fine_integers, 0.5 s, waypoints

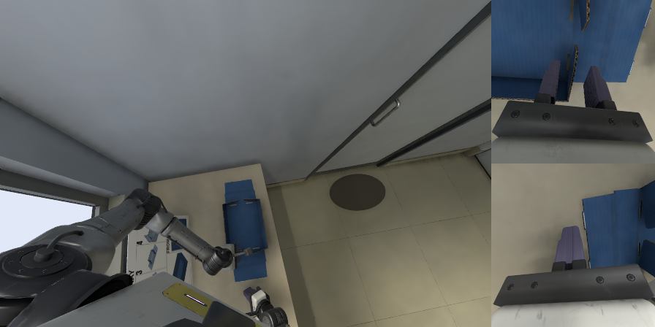R 0 -81 37, 9 62 -78, 76 47 45, 0. L 122 27 78, 20 -35 -91, -89 -45 -2, 36. Base. Head 23 69. Camera 211 22 997, 33 14 -93, 39 -92 0
36,-8072,3695,-12116,-25137,-9262,0,12213,2724,7815,24593,-15223,5382,3640,0,0,0,4045,12005

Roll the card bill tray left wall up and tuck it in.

14,-8105,3692,-12123,-25133,-9256,0,12365,2283,5477,24454,-15225,5481,1291,-13,-8,1,4042,12003
